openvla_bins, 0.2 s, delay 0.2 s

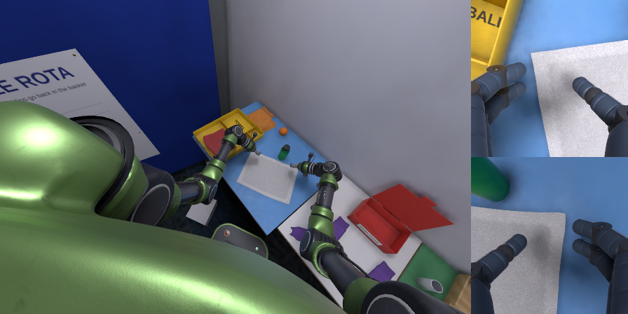R 382 66 943, 6 7 100, 97 25 -7, 49, tips 0 -33 145, 12 32 147, -12 32 146. L 109 -42 1005, 29 20 94, 77 53 -35, 50, tips 0 34 146, 12 -33 146, -12 -33 147. Base. Camera 933, 0 -49 -87

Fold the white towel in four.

129 127 123 140 133 154 101 128 128 128 128 128 128 128 128 128 128 129 127 130 129 133 102 128 128 128 128 128 128 128 128 128 128 128 128
